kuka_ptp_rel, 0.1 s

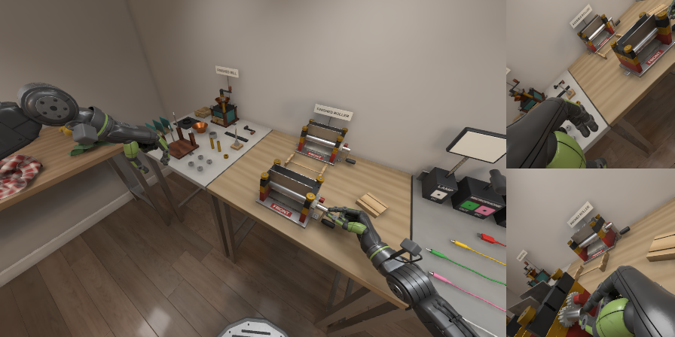R joints -22 44 -4 122 25 -8 97, 435 -214 78, 49 85 -17, 86 -50 0, 0, tips 16 37 125, 16 56 125, 6 44 74, -10 40 66, -21 39 60. L joints 98 77 -81 108 102 -68 -7, 450 309 231, 0 0 -100, -77 64 0, 36, tips 15 -21 125, 24 -72 125, 6 -73 126, -10 -41 66, -21 -39 60. Torso joints 433. Base. Camera 104 7 549, 74 6 -67, 8 -100 0

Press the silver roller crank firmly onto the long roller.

R: PTP_REL {A1 0.48, A2 -0.48, A3 -0.34, A4 0.05, A5 -0.21, A6 -0.50, A7 -0.19}
L: GRIP(36.7)
